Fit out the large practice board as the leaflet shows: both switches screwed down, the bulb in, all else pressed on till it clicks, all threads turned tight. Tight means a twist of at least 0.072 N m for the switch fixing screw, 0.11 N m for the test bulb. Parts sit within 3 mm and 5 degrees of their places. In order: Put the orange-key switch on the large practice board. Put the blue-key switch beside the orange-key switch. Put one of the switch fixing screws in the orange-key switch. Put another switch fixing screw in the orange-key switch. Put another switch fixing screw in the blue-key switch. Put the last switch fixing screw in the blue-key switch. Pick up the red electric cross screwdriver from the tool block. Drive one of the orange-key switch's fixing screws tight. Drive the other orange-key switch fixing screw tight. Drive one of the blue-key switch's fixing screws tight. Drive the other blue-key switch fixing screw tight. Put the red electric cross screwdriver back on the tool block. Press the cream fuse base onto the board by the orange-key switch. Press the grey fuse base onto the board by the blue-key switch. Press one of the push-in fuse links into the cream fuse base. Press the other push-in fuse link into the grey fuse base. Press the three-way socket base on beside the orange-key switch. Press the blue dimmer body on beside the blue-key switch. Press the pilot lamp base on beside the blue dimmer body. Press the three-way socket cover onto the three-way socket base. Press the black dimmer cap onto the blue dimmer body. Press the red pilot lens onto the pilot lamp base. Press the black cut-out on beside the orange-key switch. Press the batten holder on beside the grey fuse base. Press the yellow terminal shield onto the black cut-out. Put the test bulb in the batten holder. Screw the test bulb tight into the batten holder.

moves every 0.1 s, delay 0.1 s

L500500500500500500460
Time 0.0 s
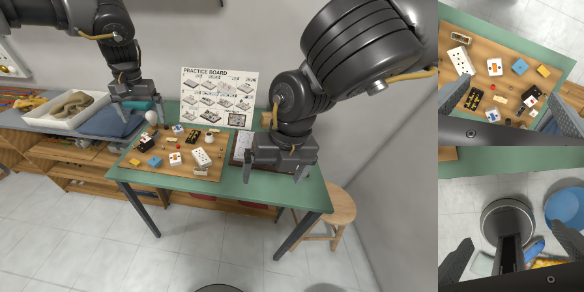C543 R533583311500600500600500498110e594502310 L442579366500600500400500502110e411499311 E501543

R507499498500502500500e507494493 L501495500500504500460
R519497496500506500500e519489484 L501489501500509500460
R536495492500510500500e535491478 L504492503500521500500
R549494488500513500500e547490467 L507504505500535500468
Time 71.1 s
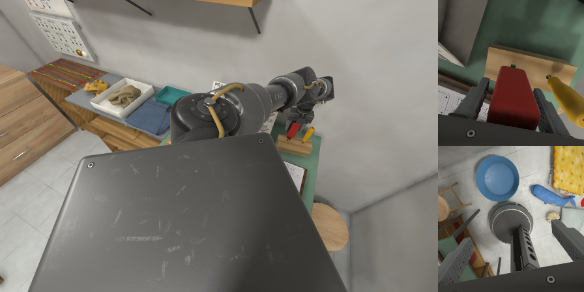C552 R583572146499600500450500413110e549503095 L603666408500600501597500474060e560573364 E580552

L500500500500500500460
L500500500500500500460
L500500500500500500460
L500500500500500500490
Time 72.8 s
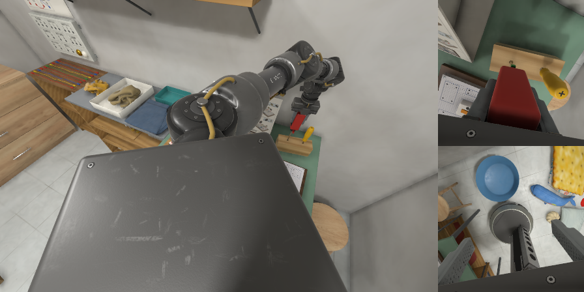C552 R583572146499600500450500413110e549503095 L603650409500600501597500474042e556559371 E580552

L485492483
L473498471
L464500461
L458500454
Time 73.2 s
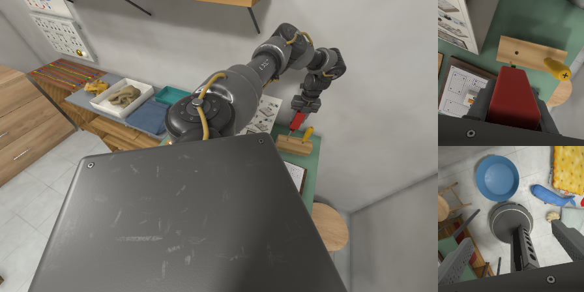C552 R583573146499600500450500413110e548503095 L596645402500600502597501474042e544552380 E580552

L457501451
L457502450
L458504451498500501500
L460504454
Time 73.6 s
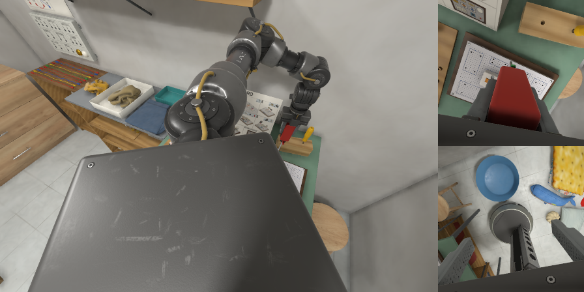C552 R583572146499600500450500413110e549503095 L580646382501600502597500474042e525551389 E580552

L464504460
L474506472
L485509484
L494507493
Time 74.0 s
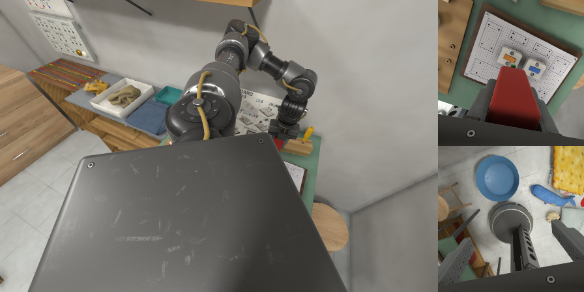C552 R583572146499600500450500413110e549503095 L565648366500600501596500474042e517553391 E580552

L499502497
hold
hold
hold
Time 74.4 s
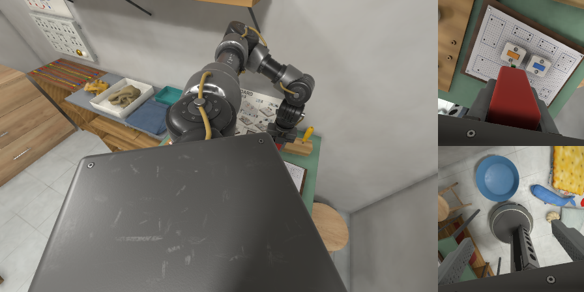C552 R583572146499600500450500413110e549503095 L563650364500600500597500474042e516554391 E580552

hold
L500505499e502498500
L500510499
L500509499
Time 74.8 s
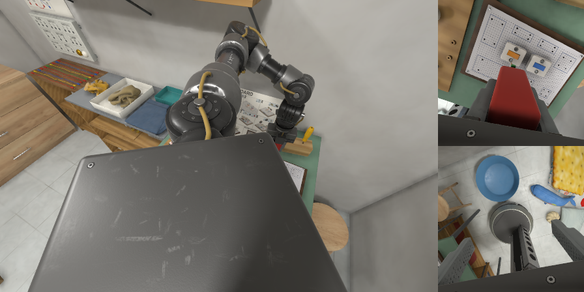C552 R583572146500600500450500413110e549503095 L564651364500600500597500474042e517554391 E580552

L500506499
L500504500
L499504499
L499504499
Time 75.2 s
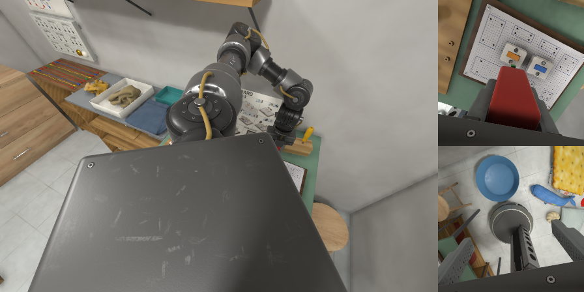C552 R583573146499600500450500413110e549503095 L564654364500600501596500474042e518555391 E580552

L500505500499500500500
L500505500
hold
L499506500
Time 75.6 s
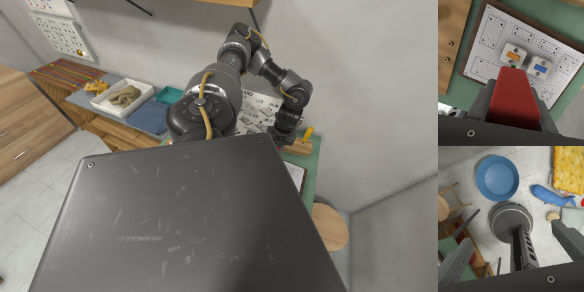C552 R583573146500600500450500413110e549503095 L564654365500600501596500474042e519555391 E580552

hold
L500507500499501500500
L500507500
L500508500
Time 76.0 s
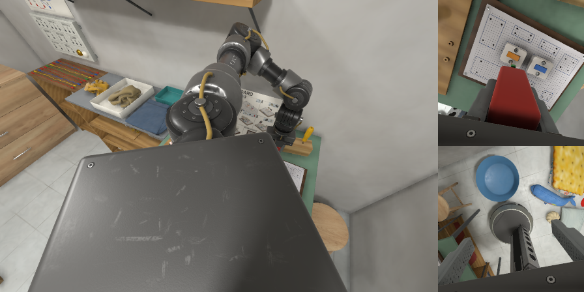C552 R583573146500600500450500413110e549503095 L564654365500600501596500473042e519555391 E580552

hold
hold
L499509501
hold
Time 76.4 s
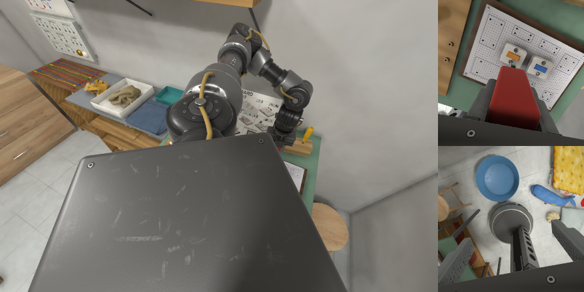C552 R583573146500600500450500413110e549503095 L564654365500600502596500473042e519555391 E580552

L500510501498501500500
hold
L500510500
hold
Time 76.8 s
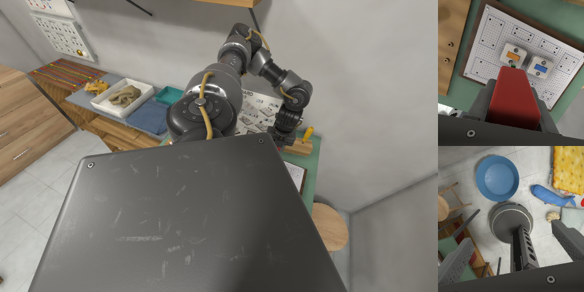C552 R583573147500600500450500413110e549503096 L564655365500600501596500472042e520555391 E580552

L499510500
hold
hold
hold
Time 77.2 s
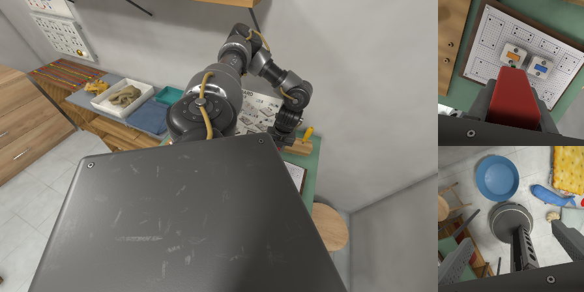C552 R583573147500600500450500413110e549503096 L564655365500600502596500472042e519555391 E580552

hold
hold
L502500502500501500500
hold
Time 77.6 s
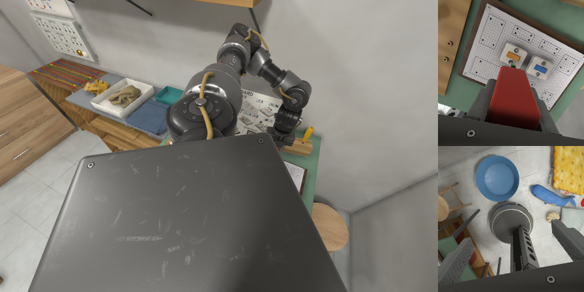C552 R583573147500600500450500413110e550503096 L564655365501600501597500474042e519555391 E580552

hold
hold
hold
L500500500500497499500
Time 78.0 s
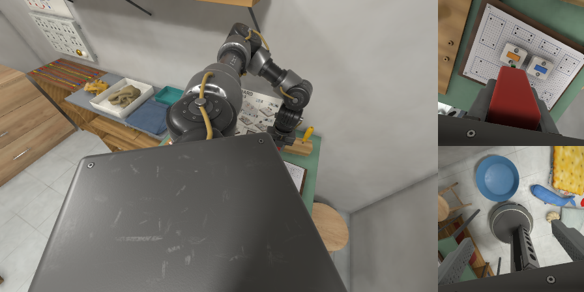C552 R583572146499600500450500413110e549503095 L564655364500600501597501474042e518555390 E580552

L500499500500493499500
L500496500500494499500
L500492500
L500489500
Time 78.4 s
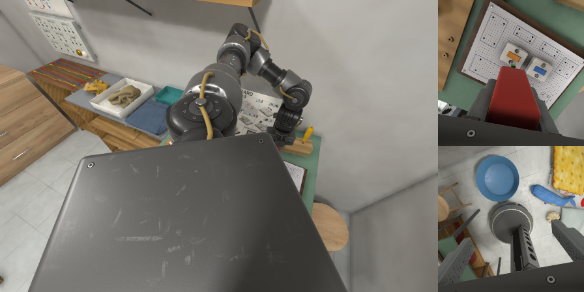C552 R583572146499600500450500413110e549503095 L564654364500600501598500481042e518555390 E580552

L499488500
L503487507500503500500
L508488516500505500500
L510496518500506500500
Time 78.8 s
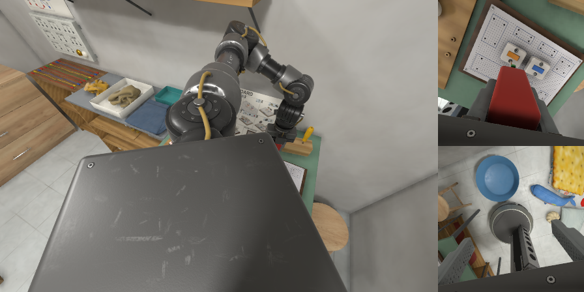C552 R583572146499600500450500413110e549503095 L564650366501600501598500479042e516554391 E580552

L507505515500505500500
L504506508
hold
hold
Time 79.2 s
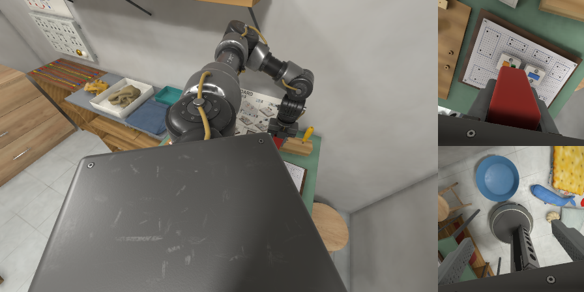C552 R583572146499600500450500413110e549503095 L567650371500600500596500473042e516554391 E580552

hold
hold
L499505501
L499510501
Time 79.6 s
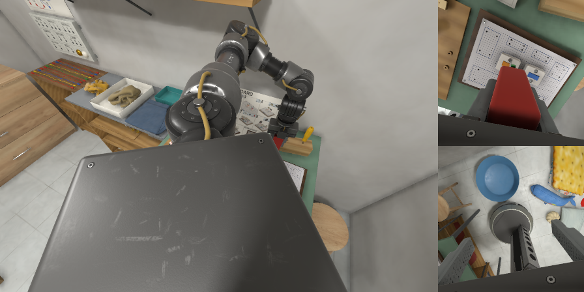C552 R583572146499600500450500413110e549503095 L567650372501600501596499473042e517554391 E580552

L499510500
L500505499
L499503500
L499504500
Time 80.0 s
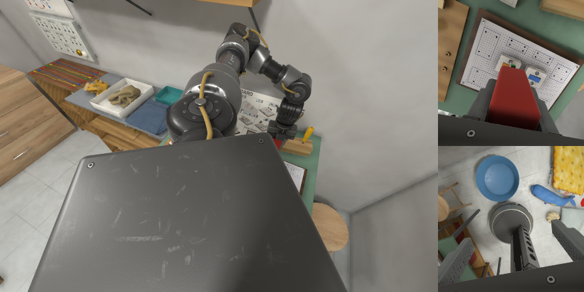C552 R583572146499600500450500413110e549503095 L567654372501600500596500473042e517555391 E580552

L499505500500501500500
L500506501
L500506501
hold
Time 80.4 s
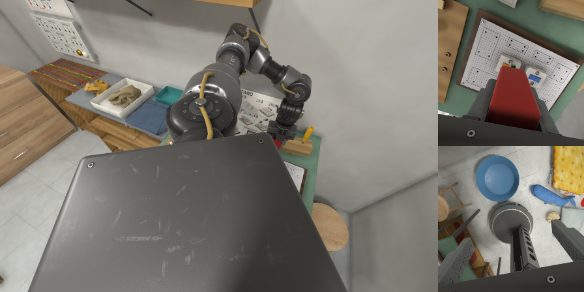C552 R583573146500600500450500413110e549503095 L567654372501600501596499472042e518555391 E580552

L499507501
hold
L499508501
hold
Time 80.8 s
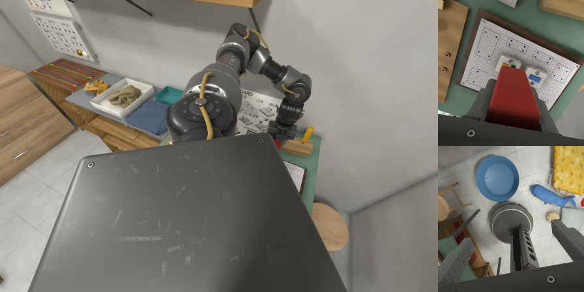C552 R583573146500600500450500413110e549503095 L567654372501600501596499472042e518555391 E580552

L500509501
hold
L499509501500501500500
L499510501
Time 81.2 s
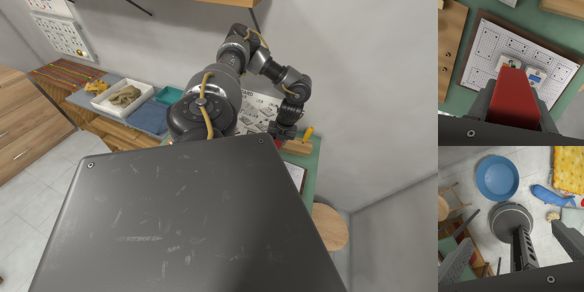C552 R583573147500600500450500413110e549503096 L568654372501600501596500472042e518555391 E580552

hold
L500511502
L500511502
hold
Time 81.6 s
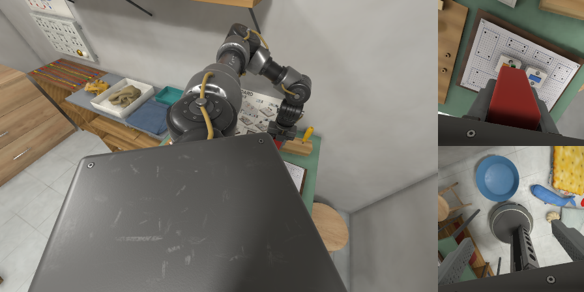C552 R583573147500600500450500413110e549503096 L568654372501600501596499472042e518556392 E580552

hold
L500511502499501500500
hold
hold
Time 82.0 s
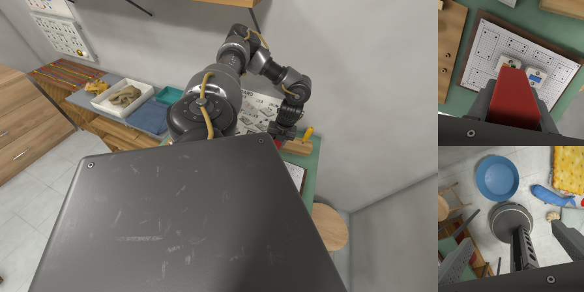C552 R583573147500600500450500413110e549503096 L568655372501600501596500471042e518556392 E580552

hold
hold
L501501502500500500500
hold
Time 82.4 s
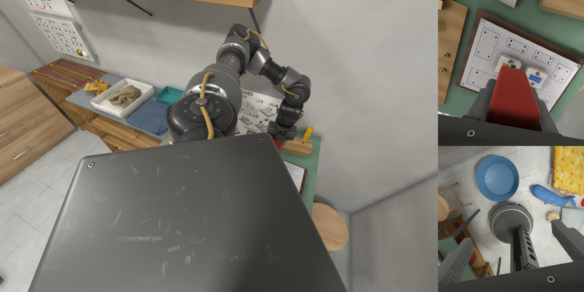C552 R583573147500600500450500413110e549503096 L568655372501600501596499472042e518556391 E580552

hold
hold
hold
L501501501501502500500
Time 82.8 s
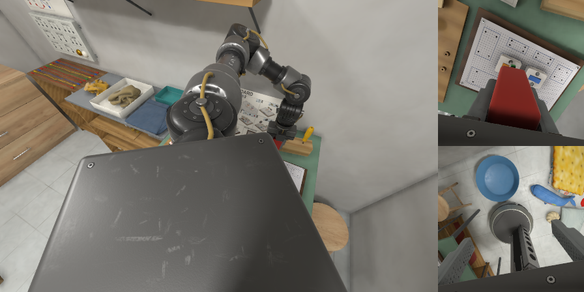C552 R583572146500600500450500413110e549503095 L567655372501600500596499473042e518556391 E580552

L501500501501497500500
L501499501501493500500
L500496501501493500500
L500493500
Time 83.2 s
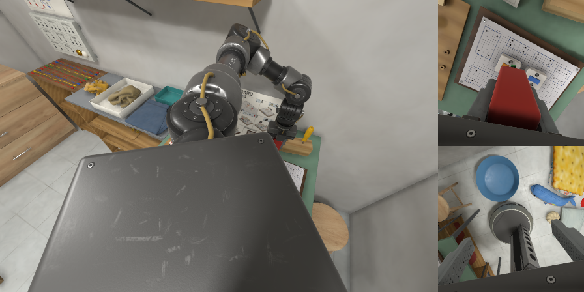C552 R583572146499600500450500413110e549503095 L567655372500600500598500478042e518556391 E580552

L499489500
L500487498
L506486491500502500500
L516486482500503500500
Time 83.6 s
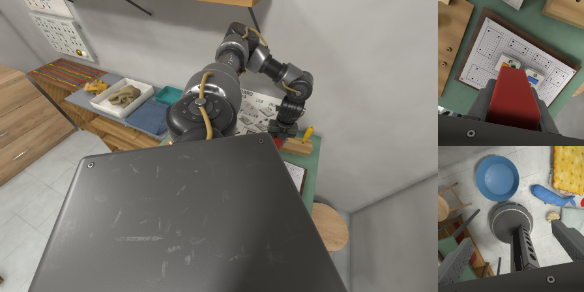C552 R583572146499600500450500413110e549503095 L567651372500600501598500481042e517555391 E580552

L527492470500505500500
L534499462500506501500
L528505467500505501500
L517507480499503500500e524502490
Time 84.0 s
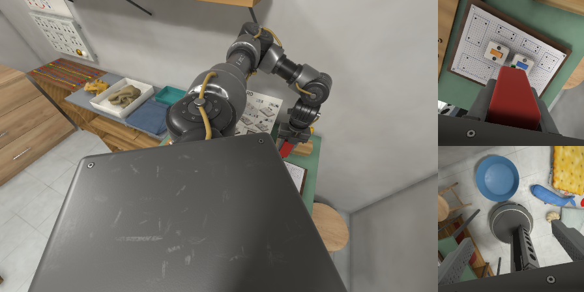C552 R583572146500600500450500413110e549503095 L577648361500600501597500474042e530554387 E580552

L506504492499502499500
L500500499
L498499501
hold
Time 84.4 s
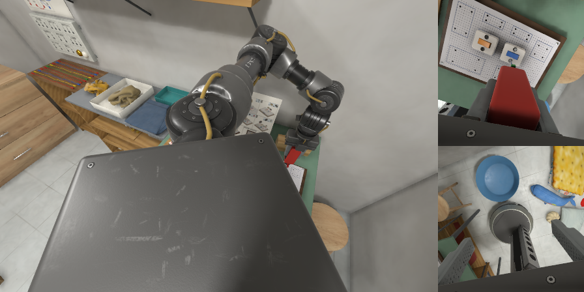C552 R583572146499600500450500413110e549503095 L581650356500600500596500471041e535555384 E580552

hold
L501502497
L500505497
L499506498
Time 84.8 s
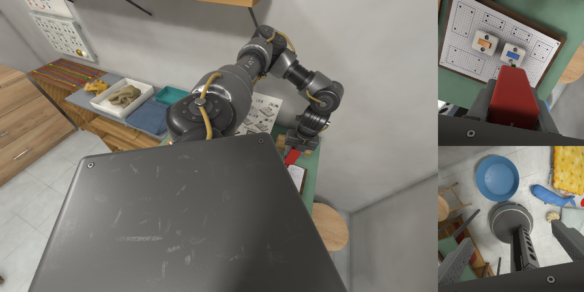C552 R583572146499600500450500413110e549503095 L581651355500600500596500471042e535555384 E580552

L498505500
L499505500
L499507500
L500508500
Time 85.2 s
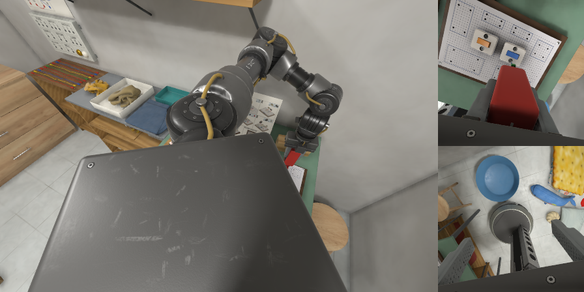C552 R583572146500600500450500413110e549503095 L582652355501600501596499471042e537556384 E580552

hold
hold
L501508501499501499500
L500509500
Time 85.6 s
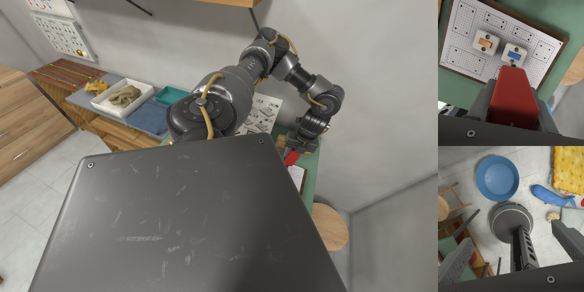C552 R583573146500600500450500413110e549503095 L582652355499600502596501471042e538556384 E580552

L499509500
L499510501
hold
L501511501
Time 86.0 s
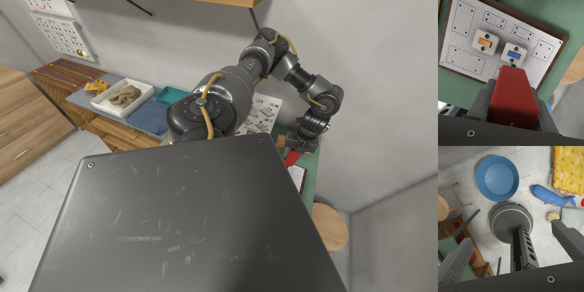C552 R583573147500600500450500413110e550503096 L582652355499600502596501471042e538556384 E580552

hold
hold
L500512502
L501512500498501499500
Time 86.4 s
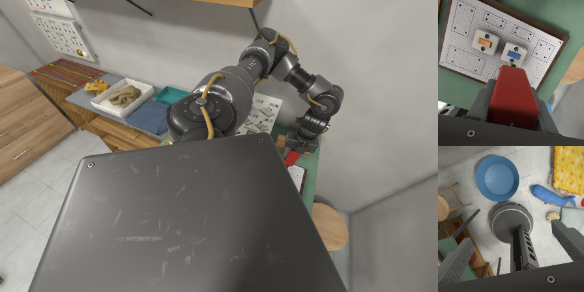C552 R583573147500600500450500413110e550503096 L582653356499600502596501471042e538556384 E580552

L500513500
hold
L500513502
hold
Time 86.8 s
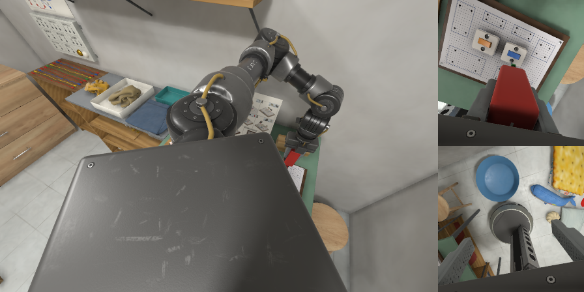C552 R583573147500600500450500413110e550503096 L582653356499600502595502470042e539556384 E580552

L499513500
hold
L499513501499501500500
hold
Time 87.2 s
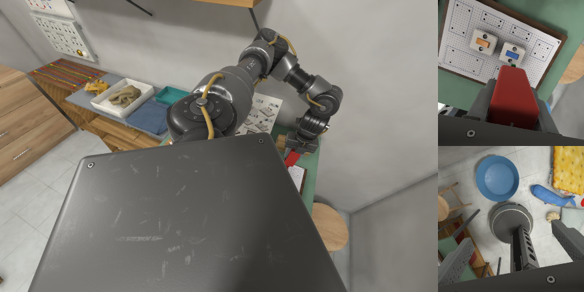C552 R583573147500600500450500413110e550503096 L582653355501600501595500470042e538556385 E580552

hold
L501510501
hold
hold
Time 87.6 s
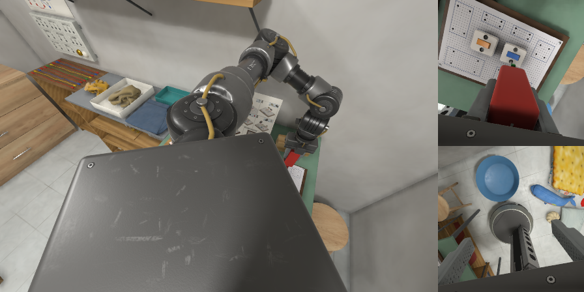C552 R583572146500600500450500413110e549503095 L582654355500600502595500470042e538557384 E580552

L501500501500500500500
hold
hold
hold
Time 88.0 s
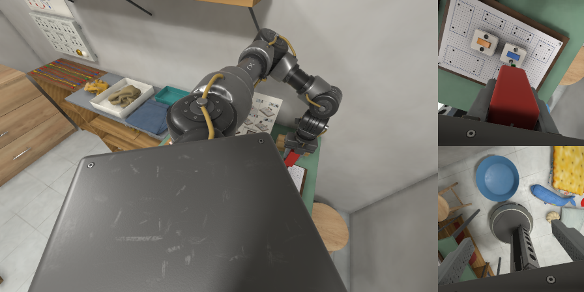C552 R583572146499600500450500413110e549503095 L582654355500600501596500472042e537557384 E580552

hold
L501499500500499500500
L501498500500495499500
L501495500500495499500
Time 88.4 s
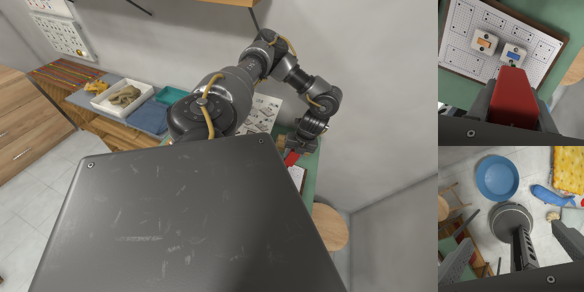C552 R583572146500600500450500413110e549503095 L582654355500600501596501473042e537557384 E580552

L500492500
L500489500
L499488501
L504487508499503500500
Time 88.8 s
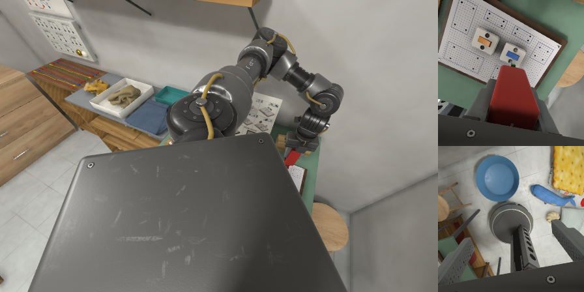C552 R583572146499600500450500413110e549503095 L582651355501600501597500477042e536556384 E580552

L508489516499505500500
L509497519500505500500
L507504515500504500500
L504505508
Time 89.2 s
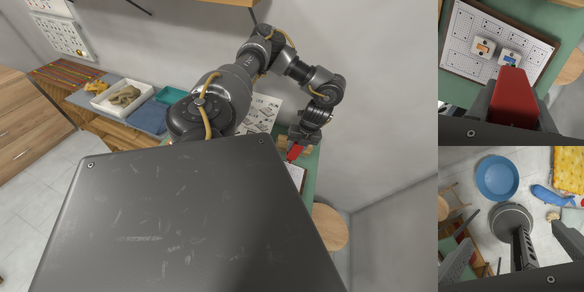C552 R583572146499600500450500413110e549503095 L584648360501600500596499472042e535554385 E580552

L502501502500501500500
hold
hold
hold
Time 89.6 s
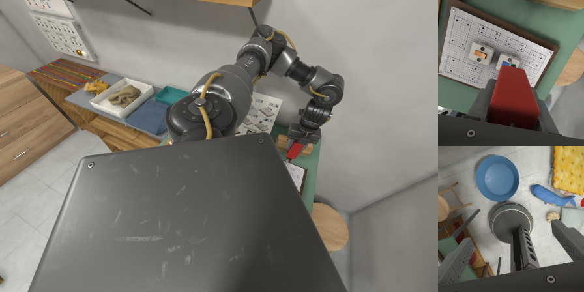C552 R583572146499600500450500413110e549503095 L585649362500600500595500470042e535554384 E580552

hold
L499505500
L498510500
L498509500
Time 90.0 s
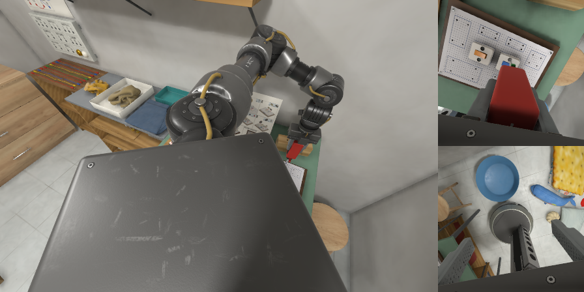C552 R583572146499600500450500413110e549503095 L585650362500600500595500470042e535555384 E580552

L499505500
L500503500
L499504500
L499505500
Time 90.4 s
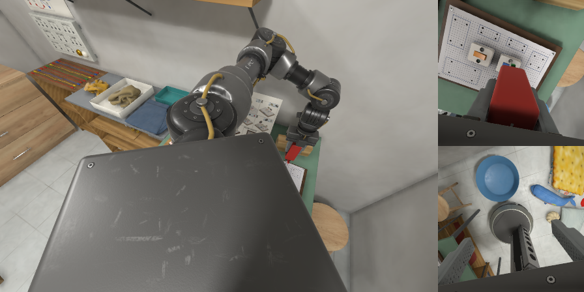C552 R583572146499600500450500413110e549503095 L585653363500600500595500470042e535556384 E580552

L500506500500501500500
hold
hold
hold
